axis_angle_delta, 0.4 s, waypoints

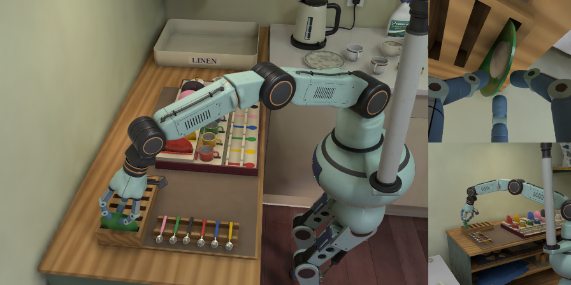R 653 447 116, 36 21 -91, 0 98 22, 27, tips 0 -22 147, 19 11 146, -18 11 147. Base. Camera 315 1126 940, 9 -77 -63, -99 -12 0

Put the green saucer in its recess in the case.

position: 0.1 0.1 -0.2; rotation: 0.52 -0.85 -0.12 0.1; gripper: 2.0; thumb: 0.0 0.5 0.0; index: -0.4 -0.2 0.0; middle: 0.5 -0.3 0.0
base: 0.0 0.0 0.0
